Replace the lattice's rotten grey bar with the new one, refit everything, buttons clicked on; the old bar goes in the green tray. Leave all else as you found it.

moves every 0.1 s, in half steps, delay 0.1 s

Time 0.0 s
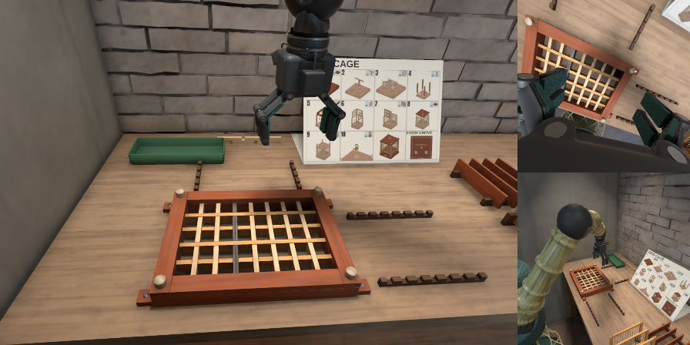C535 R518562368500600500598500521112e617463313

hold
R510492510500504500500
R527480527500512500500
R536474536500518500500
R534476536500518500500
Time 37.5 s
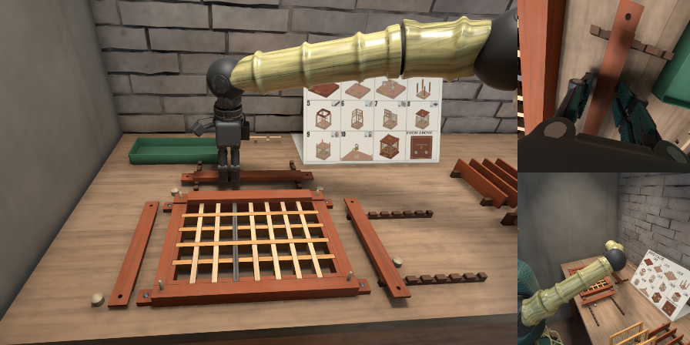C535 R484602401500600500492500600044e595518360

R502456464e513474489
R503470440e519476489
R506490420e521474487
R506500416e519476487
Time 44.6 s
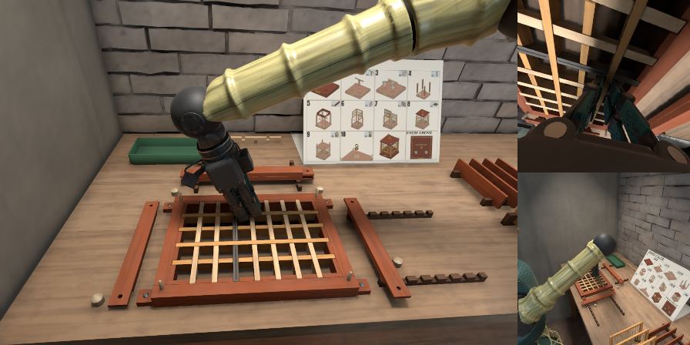C535 R497603364538592503492500600008e585501351

hold
hold
R500488500e508500500
R500476500e510496498
R500470500
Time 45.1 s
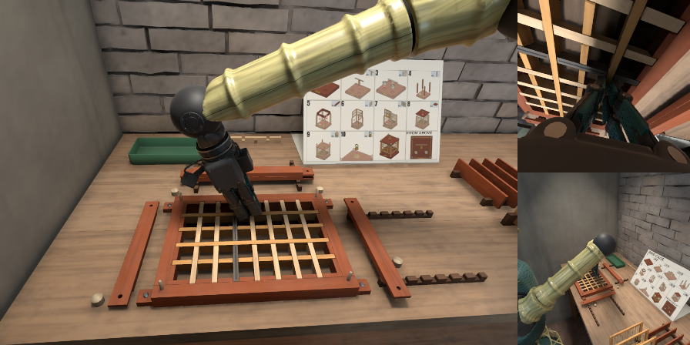C535 R497601364538592503492500600008e586500350

R500468502
R498462510
R497458524
R496472548e502504502
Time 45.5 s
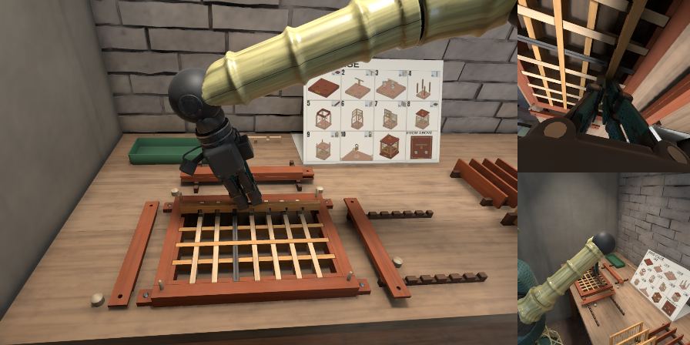C535 R497595365538592503492500600008e586498349

R495490570e495520512
R494504582e489526516
R492512580e485528517
R495538560e483534519
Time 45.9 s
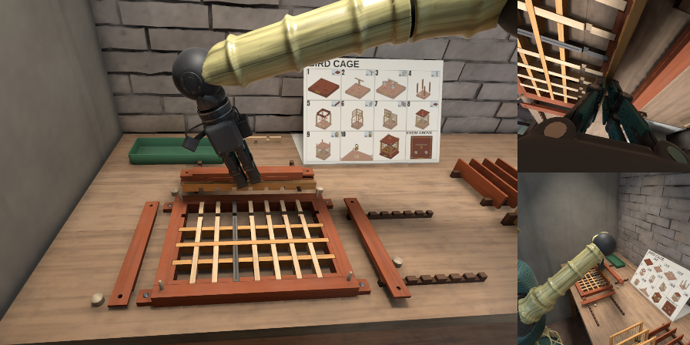C535 R495591381538593502492501600008e585503352

R496560540e485534517
R499556518e489528514
R500536504e496516508
R500524498e500510506
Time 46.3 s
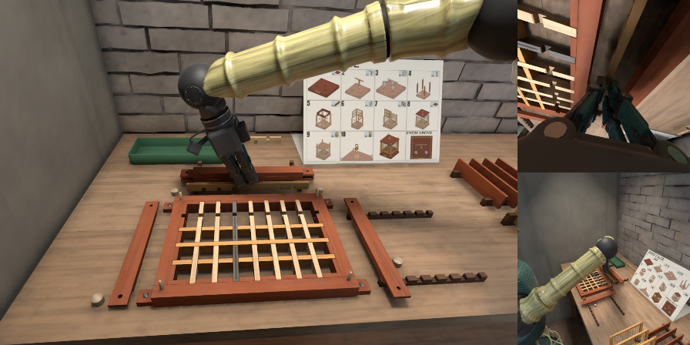C535 R495602389538592503492500600008e582509355

R500518500
R500510500
hold
hold
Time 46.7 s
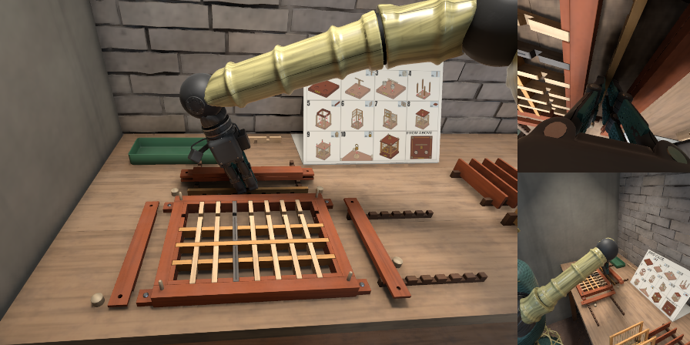C535 R495605389538592503492500600008e582509355

R500504498500500500514
hold
R498502500
hold
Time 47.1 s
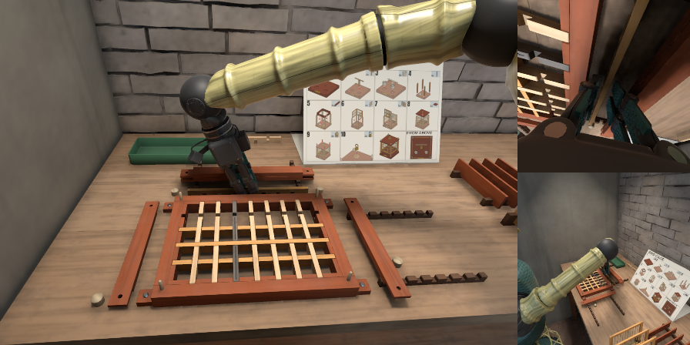C535 R495605388538592503492500600022e582510355

hold
hold
R500476498
R500454496
R503452478e515476487
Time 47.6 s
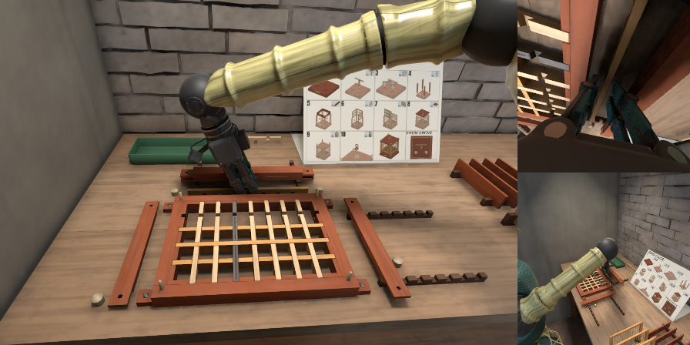C535 R495602388538592503492500600022e582507354

R504468456e517478489
R507484428e517472485
R506492402e515468483
R507500388e513470483
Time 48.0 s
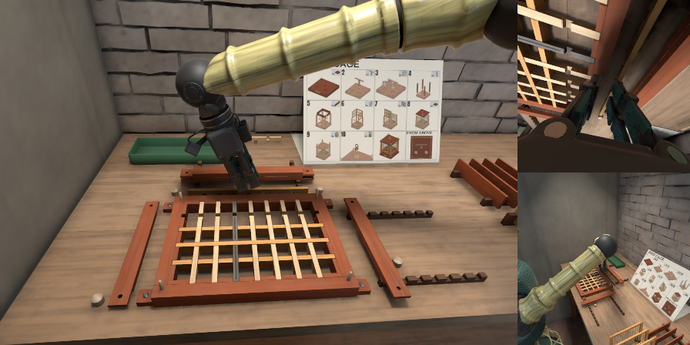C535 R496596376538593504492499600022e586501351

R509500390e509470482
R509500392e505474482
R506500400e501478484
R505512426e496490492
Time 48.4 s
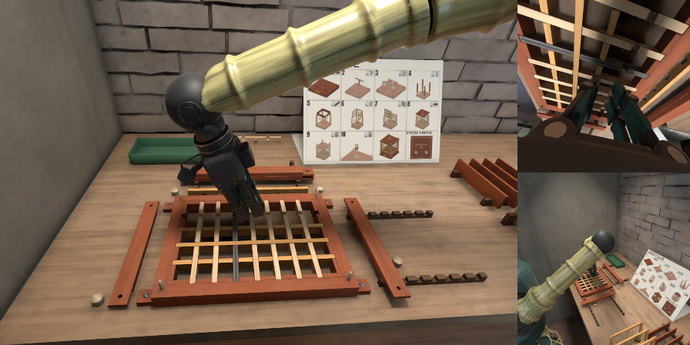C535 R497596355538592504491499600022e587496348

R502522458
R501518480
hold
hold
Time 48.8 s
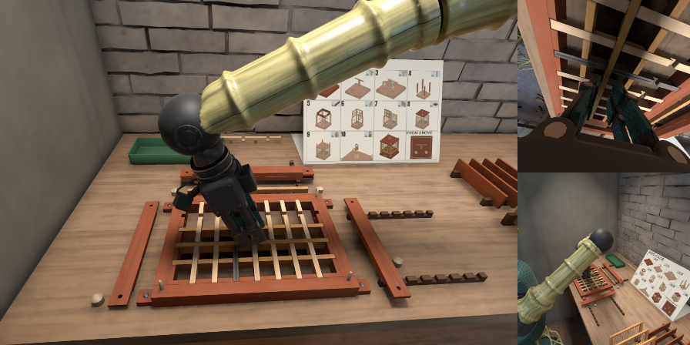C535 R498599344538592504492499600022e586494346

hold
hold
R500502500
R500506500
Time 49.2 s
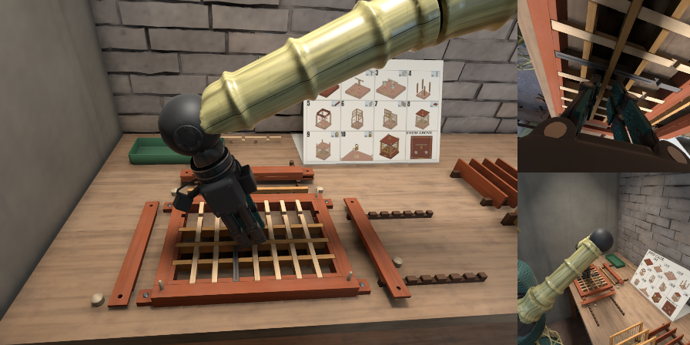C535 R498599344538592503492500600022e586494346

R500516500
R500522498
R500514498
R500504500
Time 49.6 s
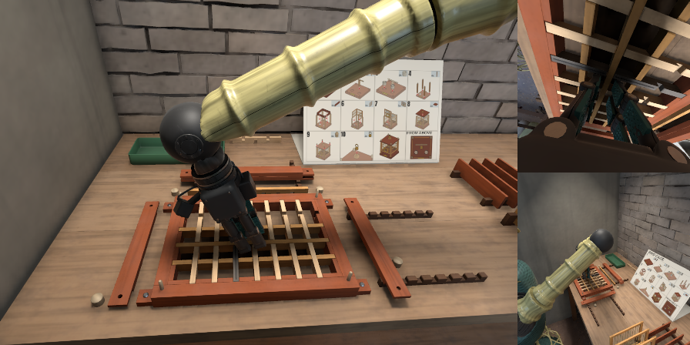C535 R498603344538592503492500600022e585496347

R500500500500500502500
R500500500500500502478
hold
hold
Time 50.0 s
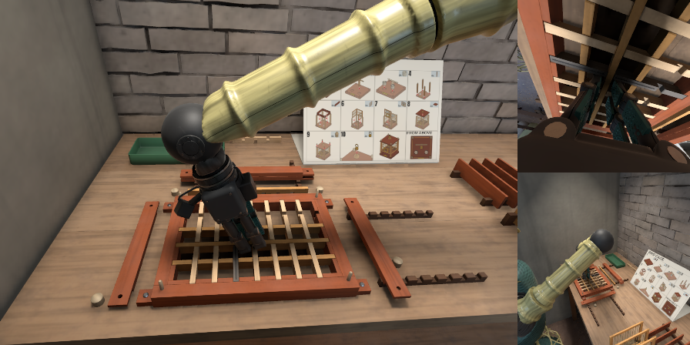C535 R498603344537593503492500600008e585496347

hold
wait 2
R500488500
R500476500e506494498
R500470500e508492496
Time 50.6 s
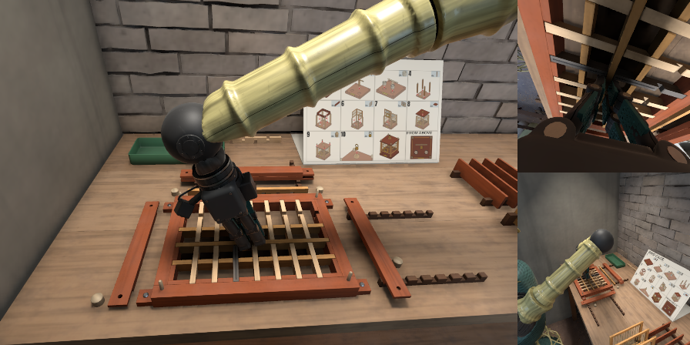C535 R498602344537593503492500600008e585495347

R498470502e506490492
R497460518e508490492
R496456540e510492494
R495472570e506506506
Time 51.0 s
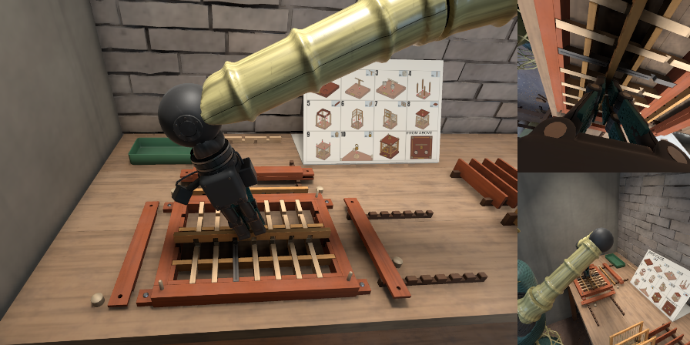C535 R498593347537593503492500600008e588493346

R492492594e497522516
R491500608e491528518
R491500612e487530517
R491500612e483530519
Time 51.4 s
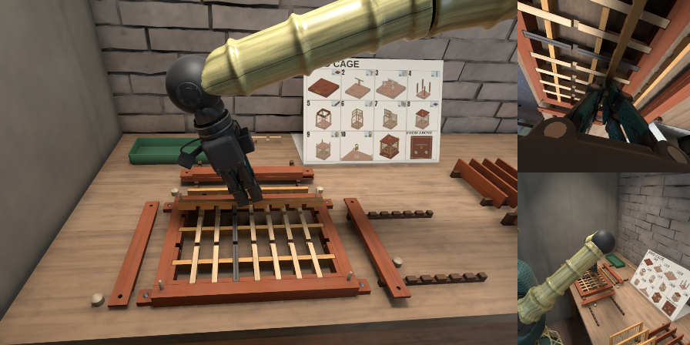C535 R496591368537593502492501600008e587499349

R491500614e479530519
R491502612e475532517
R491502604e471532515
R493508578e475528513
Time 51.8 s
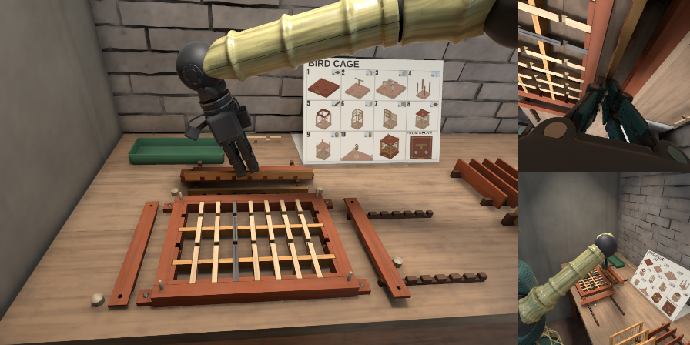C535 R494591392537593502492501600008e582506353

R496514550e484522509
R497520524e490516508
R498520508
R500512500
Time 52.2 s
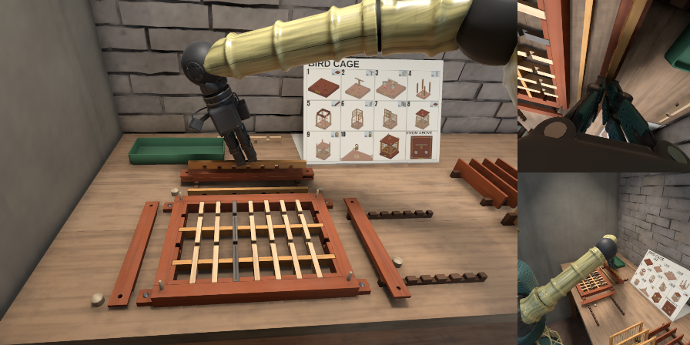C535 R494593402537593503492500600008e580509355

R500504498
hold
hold
R500502500500500500514
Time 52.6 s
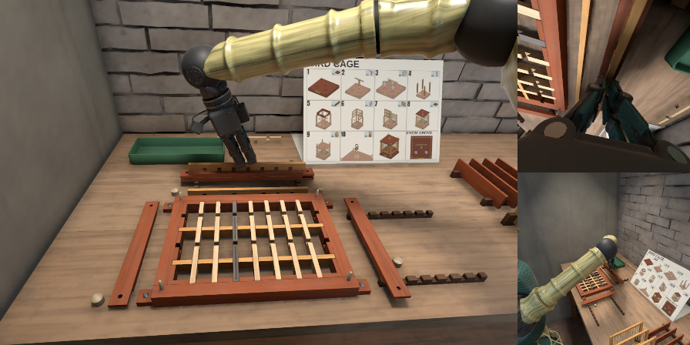C535 R493595402537593503492500600008e580510355

hold
hold
R500500498
hold
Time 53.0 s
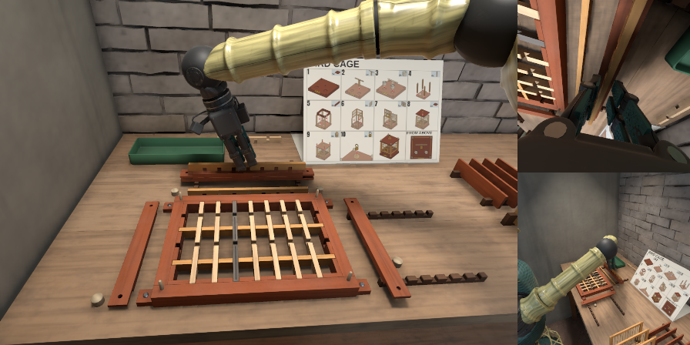C535 R493595402537593503492500600022e580510355

hold
hold
R498484500
R498470498
R499466486502508502500
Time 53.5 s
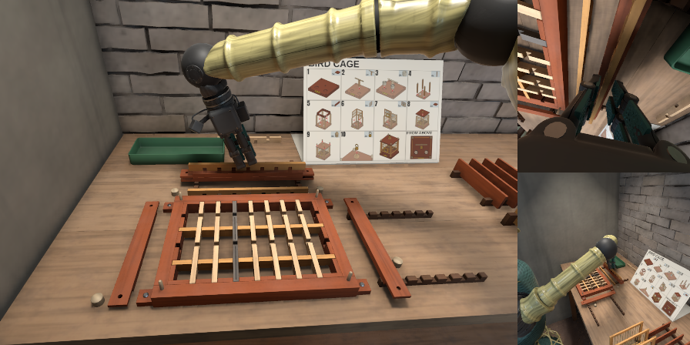C535 R493592402537593503492500600022e580508354

R499472474504520504500e514482491
R500484454506536506500e520480491
R499494434508552510500e527472487
R496498420511562513500e533466483
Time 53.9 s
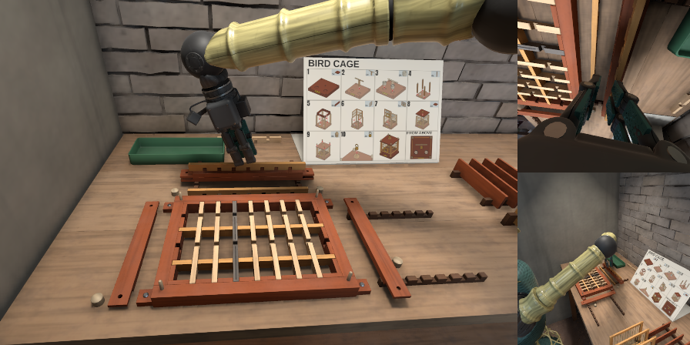C535 R493588392532595499518495598022e584503352

R496500414511568515500e537462480
R496500412511570517500e537456474
R498498410511570517500e537452468
R498498410511570515500e534448463
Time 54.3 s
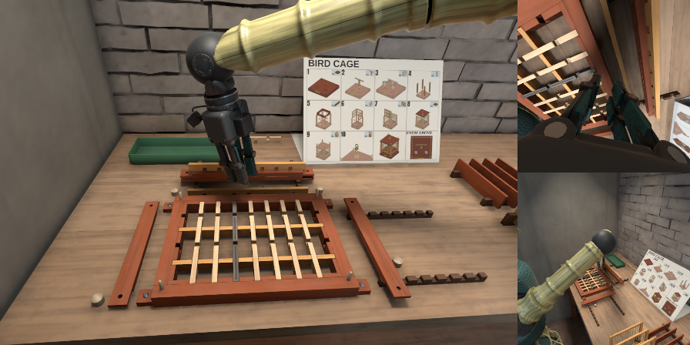C535 R492589375521598495559491580022e590496348

R496498412509570514500e528446459
R494500418509570516500e522444455
R495502426511568517500e516442451
R499506442509562514500e508448452
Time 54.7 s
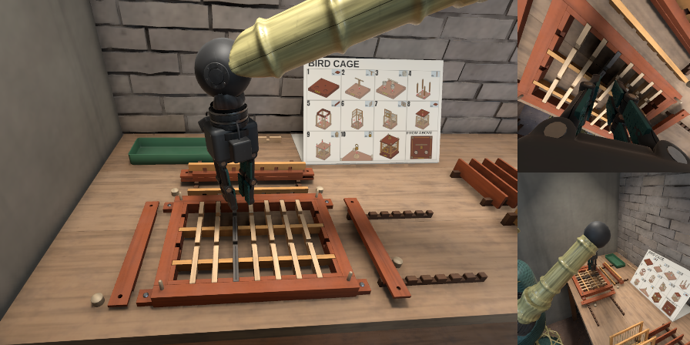C535 R492589357508600496592494538022e595484339

R498514456507552512500e500460458
R498530464504530506500e489480477
R499544468e482496495
R499548478e480506505
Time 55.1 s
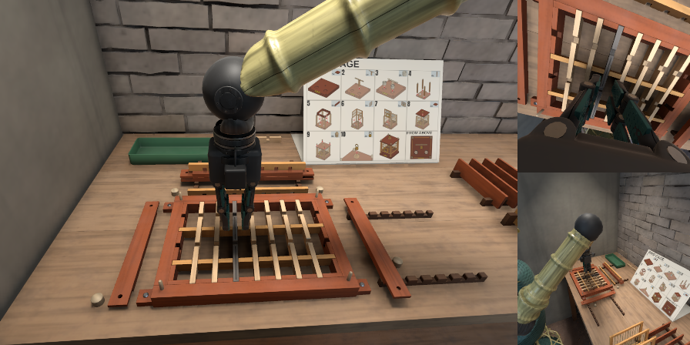C535 R491594347501600500600499508022e595475330

R499542488e484510509
R500524496e492506508
R500508500e498502504
Re502500500
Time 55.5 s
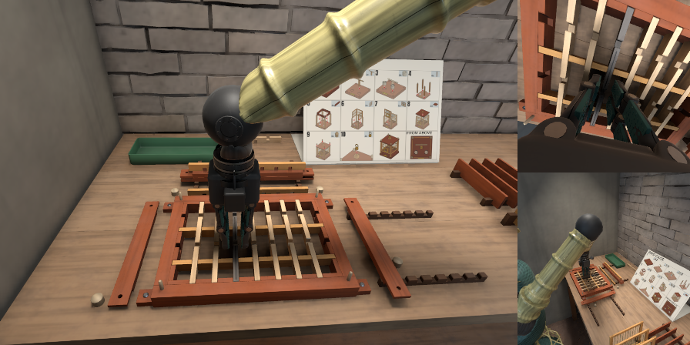C535 R491601345501600500600500508022e591476331

hold
hold
hold
R500504498
R502512498
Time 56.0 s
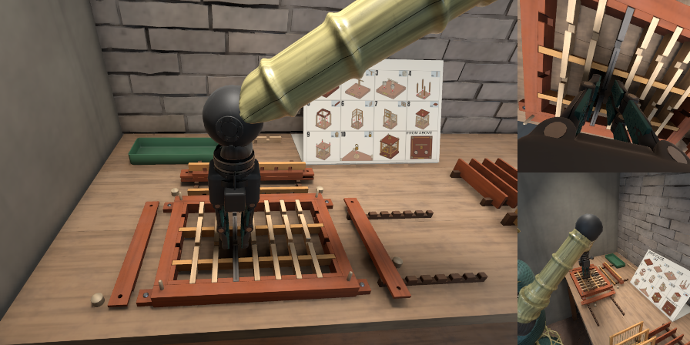C535 R491601345500600500600500509022e591476331

R502522500
R500530500
R498522500
hold
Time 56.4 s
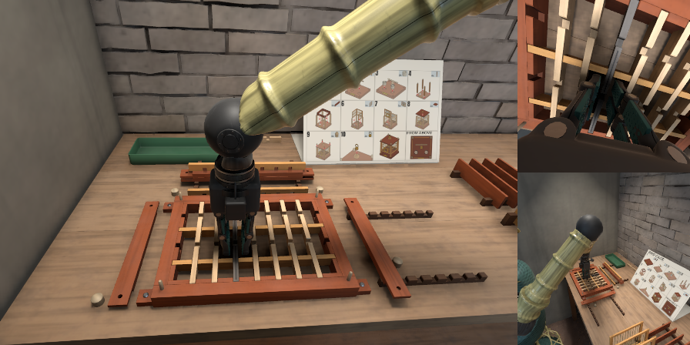C535 R492606345501600500600499509022e588478332

hold
R500498498500500500478
hold
hold
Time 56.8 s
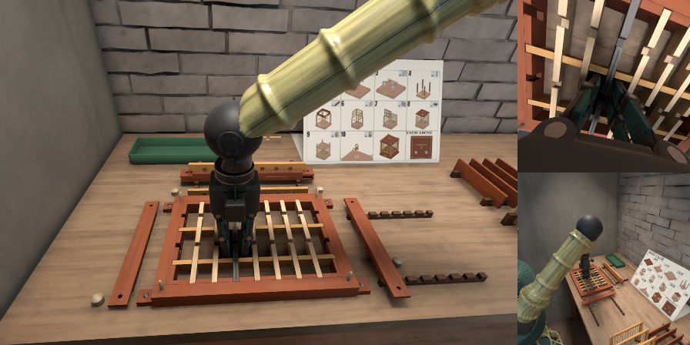C535 R492606345501600500600499509010e588477332

hold
hold
hold
R500488500e510500502
R500476500
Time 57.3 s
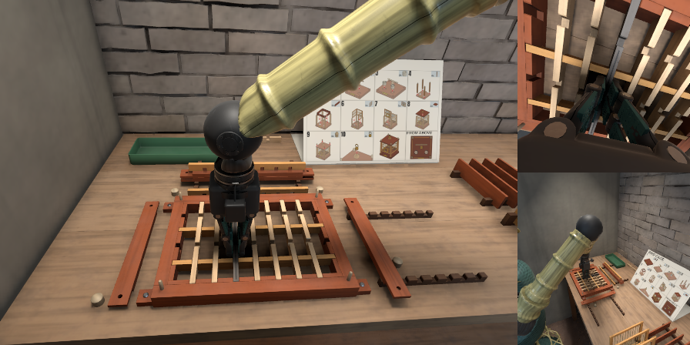C535 R492606344501600500600499509008e588477332

R500470500
R498466500
R498448504e521486487
R496430510e527486487
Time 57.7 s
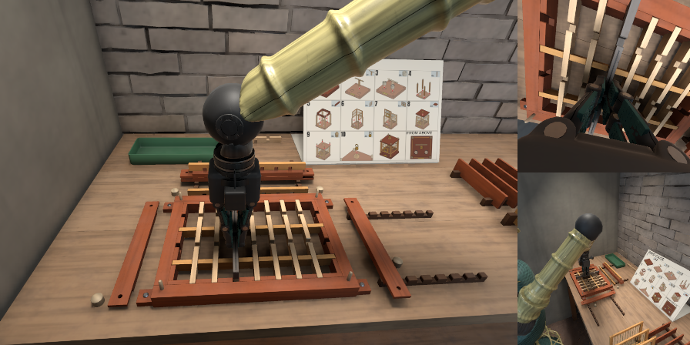C535 R491599345501600500600499509008e591476331

R487418527e523490489
R478420543500496500500e512498499
R474442555500478500500e503518518
R471466563500458500500e496536536
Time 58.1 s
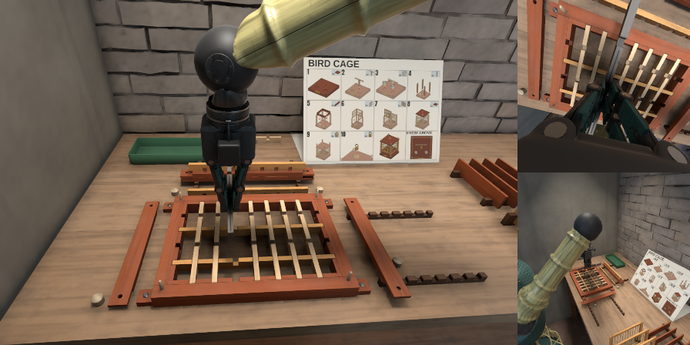C535 R488582352500600500599500512008e596474329

R465484577500446500500e486550549
R458494586500442500500e476558555
R456500592500444500500e468562555
R456502596502448500500e462562548
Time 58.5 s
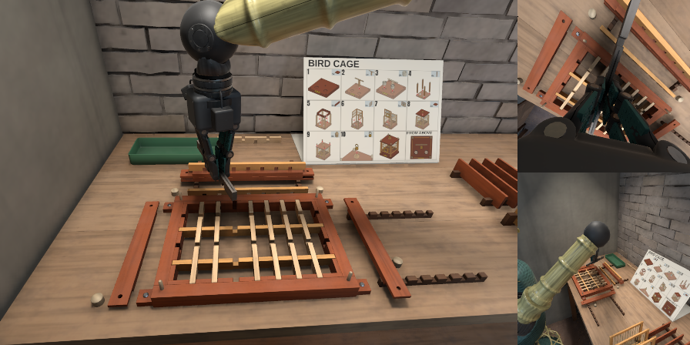C535 R479578371501600499584500554008e591487342

R454502596502448500500e456562542
R454504596502448500500e452562538
R454504596502450502500e446562534
R456504596502450502500e443562530
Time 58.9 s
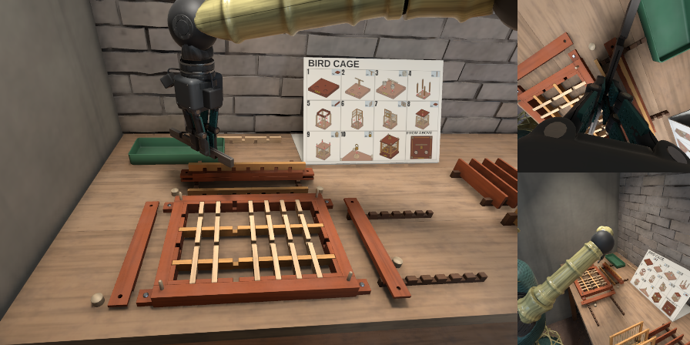C535 R469578392500600499558501582008e580501351

R454502596502448500500e435562523
R454502596504448500500e427562519
R454504596504448500500e419566512
R454504594502450500500
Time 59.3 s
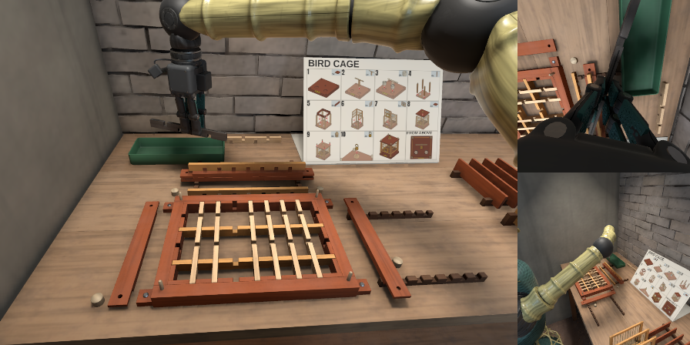C535 R460578413500600499522501597008e564516355

R458502584502454500500
R463504568504460500500
R476512547504472500500
R487522527504486500500
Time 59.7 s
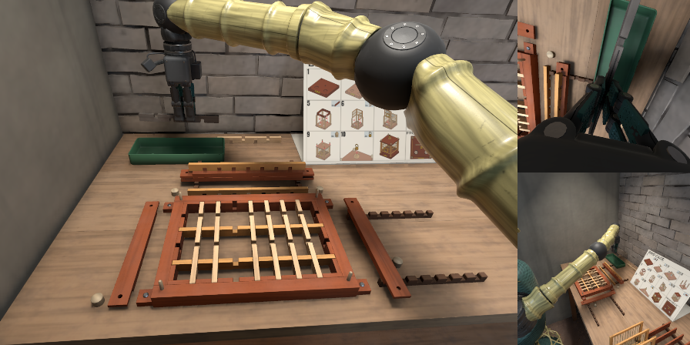C535 R453578428500600498495502600008e549526354

R493518514
R498506504
hold
hold
